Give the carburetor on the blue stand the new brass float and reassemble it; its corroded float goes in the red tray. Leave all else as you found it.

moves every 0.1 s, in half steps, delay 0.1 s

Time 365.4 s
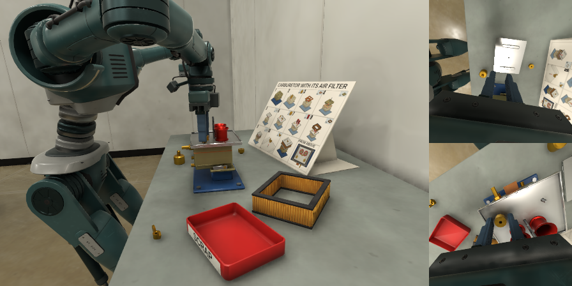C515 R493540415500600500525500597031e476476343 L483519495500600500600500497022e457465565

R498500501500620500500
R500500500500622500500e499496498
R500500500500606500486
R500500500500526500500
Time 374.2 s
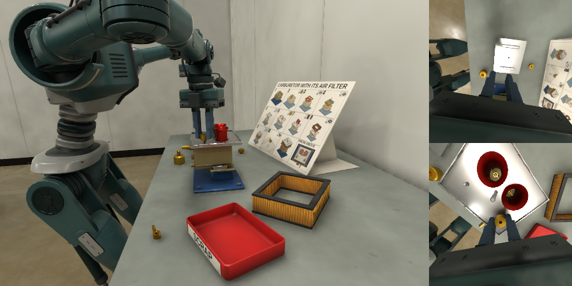C515 R493538415500600500591500458022e476475343 L484519493500600500600500497022e458465564

R496454480500514500500 L518500421500496500500
R493466459500528500500 L524500400499494498500
R490496434500544500500 L527500390499494498500
R485526412500558500500 L526500386500494500500e560486397
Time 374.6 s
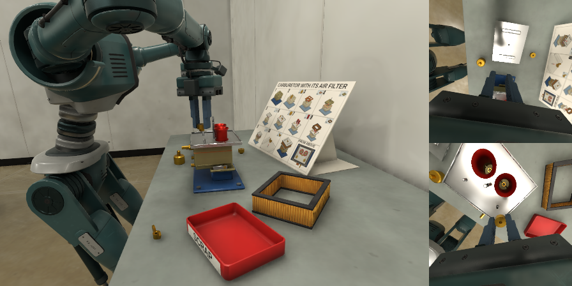C515 R492531410500600500584500446022e472472339 L488519477500600500600500500022e468463553

R483542403500568500500e415520430 L526500386500494500500e551486391
R481544404500574500500 L527500388500494500500
R482544409500572500500 L527500390499494498500
R482546406498572501500 L525502389497494500500
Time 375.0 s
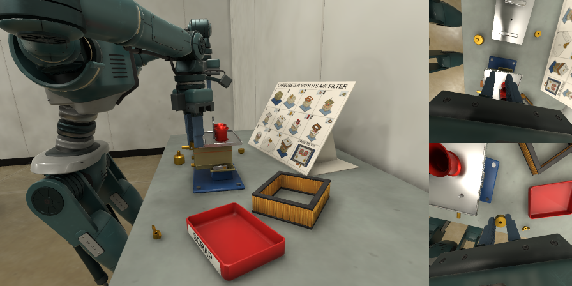C515 R488539390500600501548500412022e455476325 L493520454500600501600500504022e479461530

R483546403498570501500 L527502390499494498500
R483546403500570500500 L526504399500494500500
R484546405500568500500 L517510432
R484546405498570501500 L511518466
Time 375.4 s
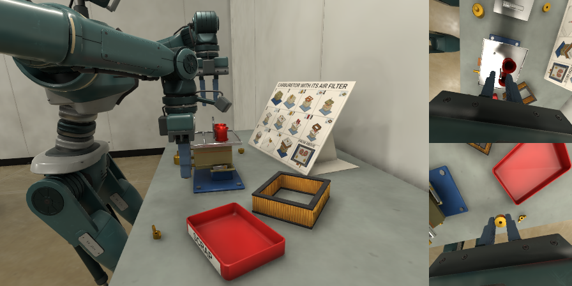C515 R485549370500600501499501400022e435481317 L498520432499600501600501509022e483462507

R484546405497570500500 L507518489
R482546406499570498500 L503512495
R484546407500572500500 L502506496
R487542420500566500500e460504502 L500504497
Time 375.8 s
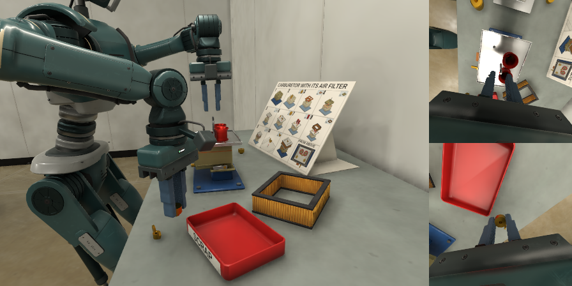C515 R481559349500600500449500414022e419482315 L499523429500600500600500509022e483464502

R490546444500544500500e480506504
R495546468499518498500
R499538486
R499526496
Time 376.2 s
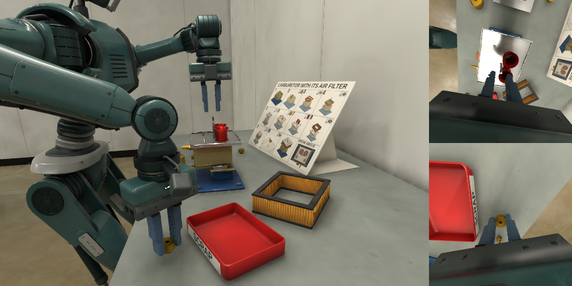C515 R479569339501600500428500430022e414482315 L499524428500600500600500509022e483464502

R501512502
hold
R500500500
hold
L500502500
R500502500 L501518502
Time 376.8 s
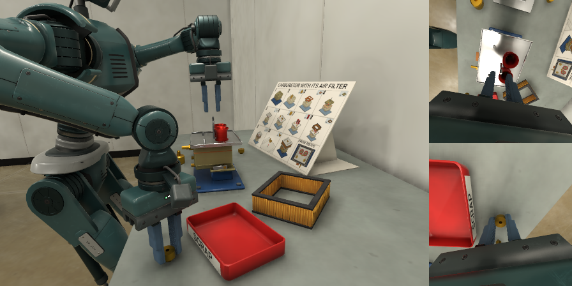C515 R479571338501600500428500430022e416482315 L499524428500600500600500509022e483464502

R500504500500500500510 L501536502
R500502500501500502509 L501544502
L500542500500500500478
R500498500500500500500 L500528500
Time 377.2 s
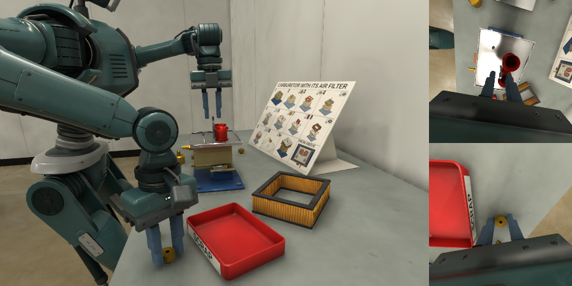C515 R479572338500600500428500430031e416482315 L499531429500600500600500509021e484469502

L500512500
L500504500
R500496500
R501478502
